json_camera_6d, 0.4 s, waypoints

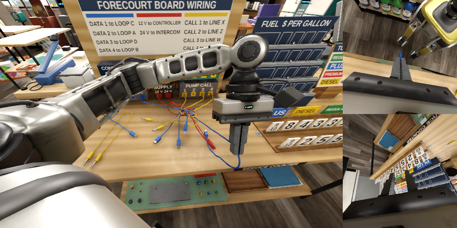R 493 108 222, 34 19 92, -85 -36 38, 27. L 158 83 300, 4 97 26, -100 6 -7, 2. Base. Head 32 43. Camera 471, 0 -73 -68
{"right": {"position": [0.493, 0.108, 0.222], "rotation": [-0.403, 0.914, -0.041, -0.851, -0.358, 0.384], "gripper": 0.027}, "left": {"position": [0.158, 0.083, 0.300], "rotation": [0.084, 0.252, -0.964, -0.996, 0.062, -0.071], "gripper": 0.002}, "base": [0.000, 0.000, 0.000], "head": [0.551, 0.750]}

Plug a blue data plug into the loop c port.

{"right": {"position": [0.493, 0.108, 0.222], "rotation": [-0.403, 0.914, -0.041, -0.851, -0.358, 0.384], "gripper": 0.027}, "left": {"position": [0.157, 0.080, 0.306], "rotation": [0.083, 0.251, -0.964, -0.996, 0.063, -0.070], "gripper": 0.000}, "base": [0.000, 0.000, 0.000], "head": [0.549, 0.750]}
